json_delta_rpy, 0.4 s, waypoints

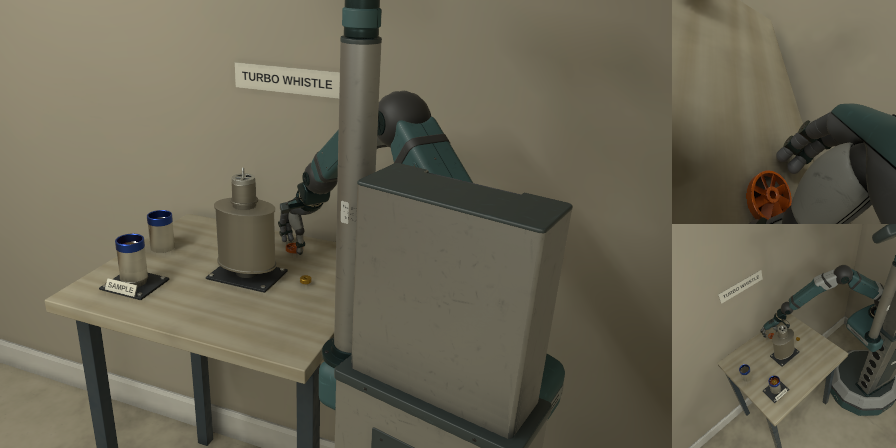R 341 626 779, 1 1 -100, 43 90 2, 59, tips 15 10 124, 21 85 126, 4 83 125. Base. Camera -764 -304 1458, 74 54 -40, 59 -80 2

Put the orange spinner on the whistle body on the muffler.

{"arm": {"position": {"x": 0.2, "y": 0.3, "z": -6.6}, "rotation": {"roll": 0.0, "pitch": -0.1, "yaw": -0.1}, "grip": 0.38, "thumb": {"thumb_x": 0.0, "thumb_y": 5.1, "thumb_z": 0.0}, "index": {"index_x": 0.0, "index_y": -7.8, "index_z": 0.0}, "middle": {"middle_x": 0.0, "middle_y": -8.0, "middle_z": 0.0}}}
